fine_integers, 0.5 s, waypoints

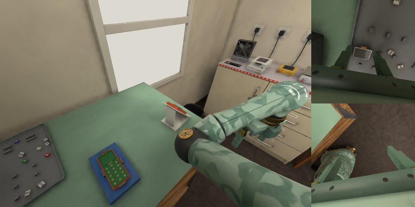R 401 -424 47, 0 0 -100, 2 -100 0, 110. L 336 445 38, -1 1 -100, 82 57 0, 52. Base. Camera 204 -18 460, 76 -17 -63, -21 -98 0
40148,-42378,4740,-31413,-283,26,11000,33622,44537,3789,-14567,-27699,-154,5196,0,0,0

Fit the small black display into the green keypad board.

40161,-42406,4724,-31423,-286,42,11000,33470,44775,2789,-14574,-27787,-46,5196,-9,13,0
